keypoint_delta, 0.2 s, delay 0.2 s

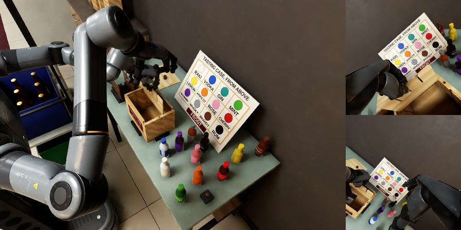R -60 439 525, 0 100 0, 83 0 56, 96, tips 17 -13 122, 29 106 123, 6 107 125, -13 40 67. L -98 679 720, 2 100 3, -88 3 -47, 0, tips 17 -40 123, 24 -54 124, 6 -53 124, -14 -43 56. Base. Camera 911, 0 77 64, 100 1 0

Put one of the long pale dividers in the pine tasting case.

R500500500t500500500r500500500 L500525499495500500504499504t504472487i499515493m500515492r500500500 B500500500
